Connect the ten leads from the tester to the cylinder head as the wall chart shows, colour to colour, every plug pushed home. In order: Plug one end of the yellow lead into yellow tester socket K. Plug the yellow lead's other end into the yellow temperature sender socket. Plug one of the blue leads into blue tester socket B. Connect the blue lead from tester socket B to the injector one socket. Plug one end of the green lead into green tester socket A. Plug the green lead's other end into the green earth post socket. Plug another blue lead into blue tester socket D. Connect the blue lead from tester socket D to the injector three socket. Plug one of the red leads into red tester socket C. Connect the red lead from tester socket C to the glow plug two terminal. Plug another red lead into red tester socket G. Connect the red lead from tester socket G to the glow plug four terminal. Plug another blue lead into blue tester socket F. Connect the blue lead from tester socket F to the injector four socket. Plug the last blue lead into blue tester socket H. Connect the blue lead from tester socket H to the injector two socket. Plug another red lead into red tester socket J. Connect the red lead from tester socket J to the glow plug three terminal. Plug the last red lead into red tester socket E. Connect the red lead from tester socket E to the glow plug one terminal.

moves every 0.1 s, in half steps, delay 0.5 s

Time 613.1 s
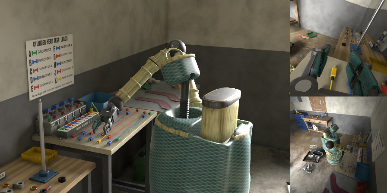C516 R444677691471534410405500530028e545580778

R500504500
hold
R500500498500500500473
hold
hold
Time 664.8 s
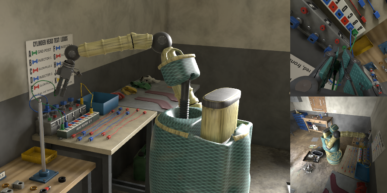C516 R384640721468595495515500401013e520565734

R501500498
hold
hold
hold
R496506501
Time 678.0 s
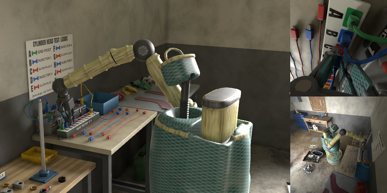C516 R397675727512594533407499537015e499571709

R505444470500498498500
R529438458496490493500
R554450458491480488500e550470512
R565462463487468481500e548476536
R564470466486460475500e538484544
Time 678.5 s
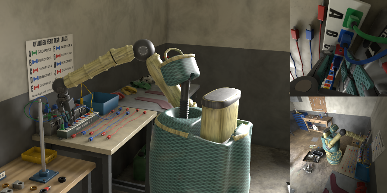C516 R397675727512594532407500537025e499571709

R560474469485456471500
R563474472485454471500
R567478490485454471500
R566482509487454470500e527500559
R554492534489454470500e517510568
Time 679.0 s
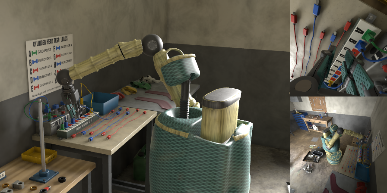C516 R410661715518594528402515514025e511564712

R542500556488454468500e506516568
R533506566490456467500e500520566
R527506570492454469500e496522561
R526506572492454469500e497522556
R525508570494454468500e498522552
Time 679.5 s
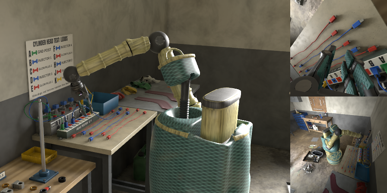C516 R426655714530592527411537474025e518562722

R526508572496454468500e499522546
R526508572496456466500e502520543
R525506570496456466500e504512526
R525508570498456466500e506498501
R525508570500456465500e507490488
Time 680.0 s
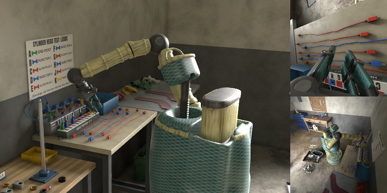C516 R434656732542584535443554438025e519567739

R526506572499456463539e507486480
R526506572499458463500e509492494
R525506570499458463500e511500510
R523508570499458461500e509492494
R523506569499460461500e509490487
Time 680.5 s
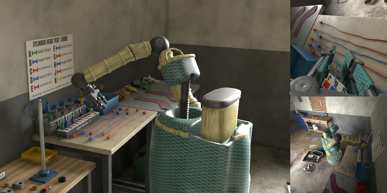C516 R441658751548571551491562422025e520570748

R522504567499462461500
R523508570496462460500
R523514570496462460500
R524518566496462458500e518508533
R524524564496462458500e517510535
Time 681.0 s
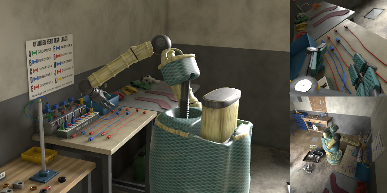C516 R448660772546554570547552429064e524568746

R521534563496464458500e512512532
R521544563496468460500e508516531
R521546559496474466500e508516533
R514532540497484480500
R507510513498494492500
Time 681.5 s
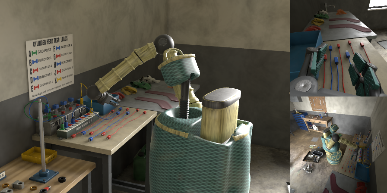C516 R453663788539542582581527448064e527569751

hold
hold
hold
hold
R499498496
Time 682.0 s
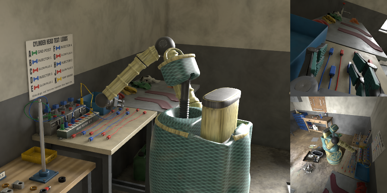C516 R458673803530534589595501467064e529572759

R497500497
hold
hold
hold
R502512510500500500465
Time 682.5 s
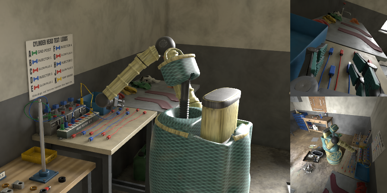C516 R458672802530535589595500468064e530572760

R505526519502500500500
R505538519
R502542510e480522517
R501538504e481520517
R500528502e486514510
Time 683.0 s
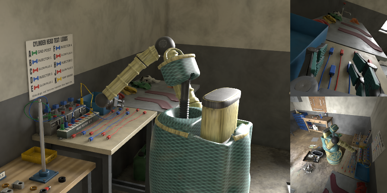C516 R458673802530535589595500468064e529572759

R502516500
hold
hold
R500500498500500500471
R498500499
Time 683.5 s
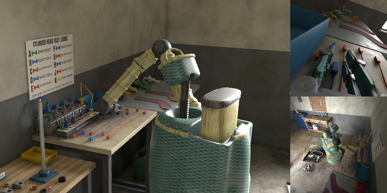C516 R459683806531534589595500467029e525577763

hold
hold
hold
hold
R497472495498500500500
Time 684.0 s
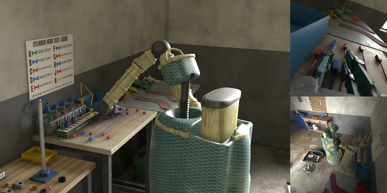C516 R459684805531534589595500467017e524578763

R491440490495500503500e539474491
R485410481483500508500e572468499
R480396478472500513500e592468506
R474390471465500515500e591474509
R469388464463500515500e577484510
R466390463463500515500e563490511
R469390464465500515500e550496512
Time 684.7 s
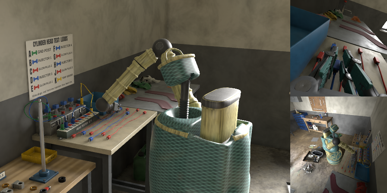C516 R458678804530536589595501468015e527575762

R468390462463500515500e537498509
R466392463463500515500e525502508
R462392462465500515500e510504508
R454396462463500515500e491506506
R430420466463500515500e460512506
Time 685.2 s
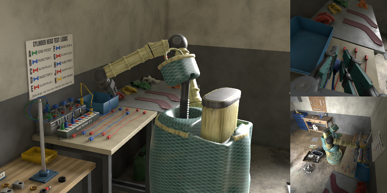C516 R450649796523565573594503467015e549569764

R404446470463500515500e430520507
R383478477463500515500e410532510
R375496479463500517500e400542512
R376504481463500517500e398550513
R378508482465498517500e400554510
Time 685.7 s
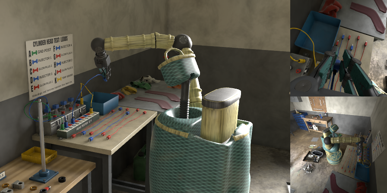C516 R439617785511590543594505466015e551570766

R382524479465498517500
R392548479465500517500
R422582482474502512500
R452606487487502507500
R470614487495500503500e492536533
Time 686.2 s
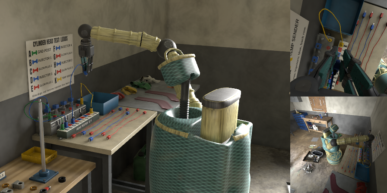C516 R411612779499599512593505465015e530578768

R476610485e491534531
R481592488e491526521
R487564491e492518510
R494530493
R500510500
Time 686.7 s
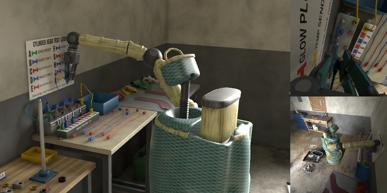C516 R388627774488598488593507463015e513592772

hold
hold
hold
hold
hold
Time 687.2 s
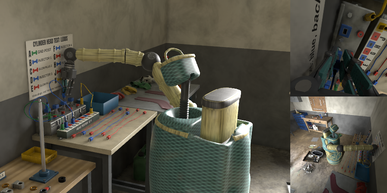C516 R383648771488598487593507464015e510598777

hold
hold
hold
R495506495
R492514492
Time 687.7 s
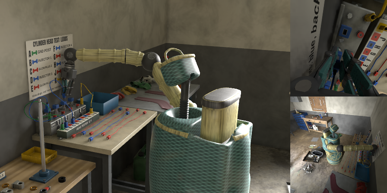C516 R383648771488598487593507464015e511598777

R491516490
R496514491498500500500
R502512500487500505500
R504514507474498511500
R500522510473498509500
R498528507482498502500
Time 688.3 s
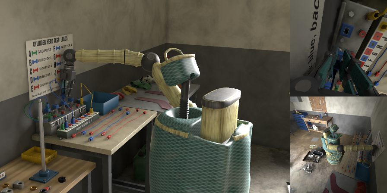C516 R382650770488598487593507463015e510598777

R497526503492500500500
R498524500
R498522499508502498500
R498518499513500495500
R498510499
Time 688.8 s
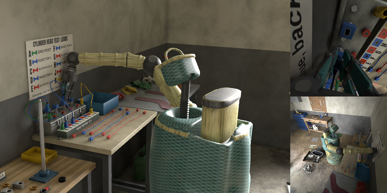C516 R382653771483594470593506463015e512604784

R498504500501500498500
R499504502498500500500
hold
R498502500
hold
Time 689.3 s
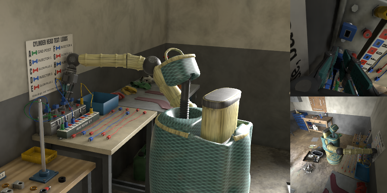C516 R382655771483594471593505463015e512605785

hold
R498502500502502500510
hold
R498502499
hold
R500496500500498500500
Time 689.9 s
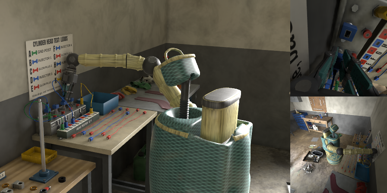C516 R382655771483594470593505464015e512606785

R506468507e504498501
R514434513
R518404508
R520386497
R522376497
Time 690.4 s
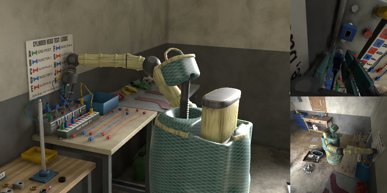C516 R382655771483594470593505463025e512605784

R525380502500502498500e501468471
R526404488496516491500e500472473
R525434467489532480500
R524460447486540475500
R523484441484542475500
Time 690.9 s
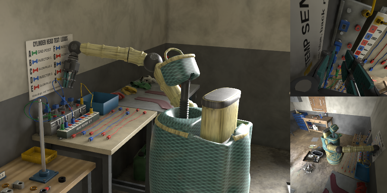C516 R387629773483594470593505463025e514598779

R520496439482542476500
R520500438479544474500
R519500436479542474500
R519500436478542477500
R519500436478542477500
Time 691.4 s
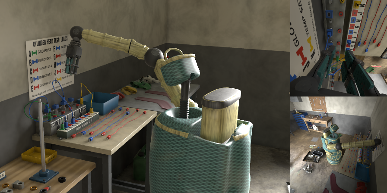C516 R393613765489593466581489443025e515591774

R519498436475542475500
R519498436475542475500e528490505
R520500438473540476500
R520500438473540476500
R520500438473540476500
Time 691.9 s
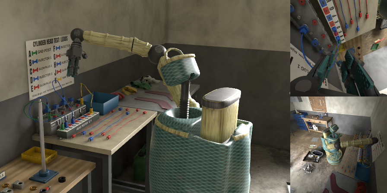C516 R398613748493588453547461421025e520586771

R521498433472538476500
R520500438471538474500
R518508440471538474500
R518518440471538474500
R515532453471536472500
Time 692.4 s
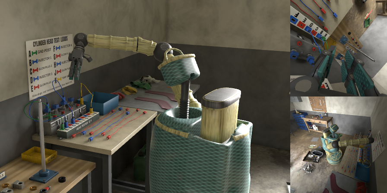C516 R404612731491577437503437422025e528582772

R509548469471536472500
R504560483471534472500
R502564493471534472517
R500566498472534470500
R498566500472534468500
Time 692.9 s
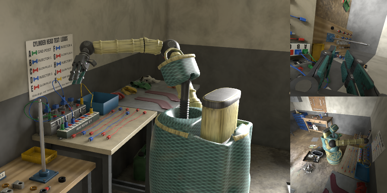C516 R409615714482562423462424447025e538578772

R498566499472532468500
R500568502472532468500
R500566502473532467500
R500564500473532467500
R498564499473530465500
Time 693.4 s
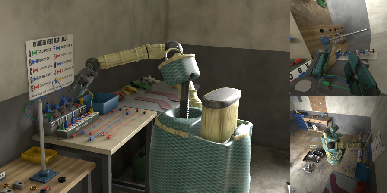C516 R410631711471546416430430485042e543581778

R498566500474530463500
R500564500477530464500
R502564500477530464500
R500572502477528466500
R499572502482524469500
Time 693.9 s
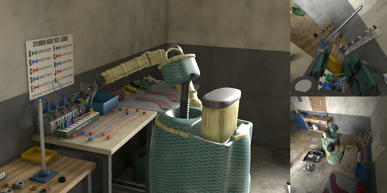C516 R409651711458534416412461528042e543588785

R500546500489514482500
R501514498
hold
R500500498
R498500499502498500460
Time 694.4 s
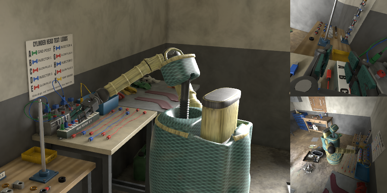C516 R409670711447533422417498556042e540593789

R500500498502500500460
R500498498500500500460
R500498500500500500474
hold
hold
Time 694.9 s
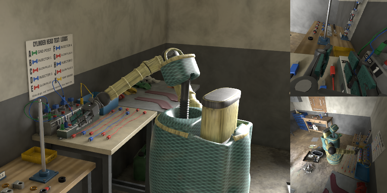C516 R410671711446533422418501557042e540594790

R499502496
R490516486502502500500
R482534476504504499500
R485544481
R494544493
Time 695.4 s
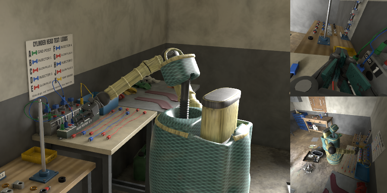C516 R409671711446534423418501557000e540593789

R502534500
R502524500
R509512496
R517506492
R522506490
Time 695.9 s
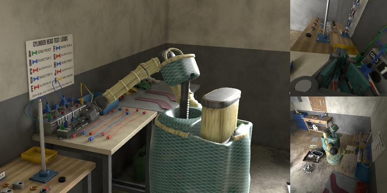C516 R407679707445535424419500558000e535596790

R522502490
R515488492
R506472499500496498536
R503458514500488500500
R505454528500480500500
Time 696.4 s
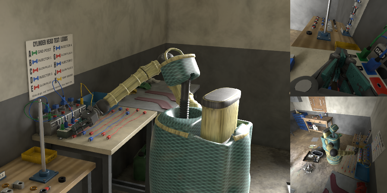C516 R409682706445535424419499559000e534601793

R505462521500484500500
R501474506
R500486500
hold
hold
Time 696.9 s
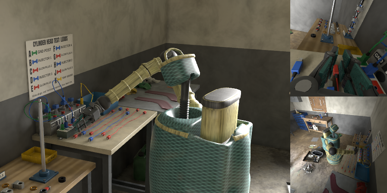C516 R412676708449535421416500554027e538596791

R500500500500500500485
hold
hold
R498500499
R497502497
R492516492500502500500
